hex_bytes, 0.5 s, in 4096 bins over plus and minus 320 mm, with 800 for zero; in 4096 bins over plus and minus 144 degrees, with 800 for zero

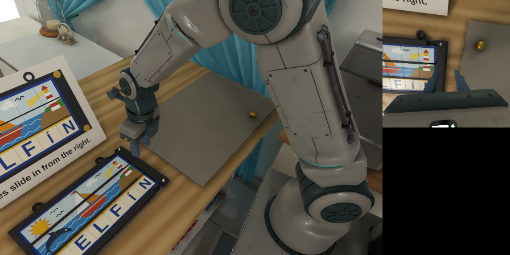R -90 561 487, -3 100 2, 45 0 89, 40. Camera 626, 6 70 72, 100 -9 0

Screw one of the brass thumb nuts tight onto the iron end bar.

8AD95280580F7F0574A39
